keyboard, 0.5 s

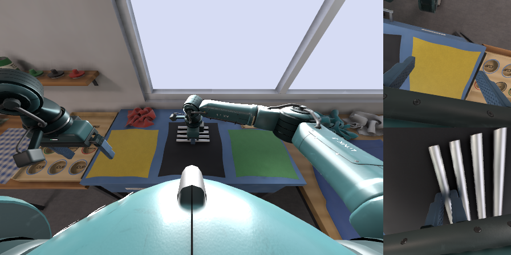R 7 501 360, 0 100 1, 2 -1 100, 14. L -296 331 186, 0 100 0, -100 0 0, 110. Base. Head 0 49. Camera 1320, 0 75 66, 100 0 0

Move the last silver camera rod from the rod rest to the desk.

R> f3 x6
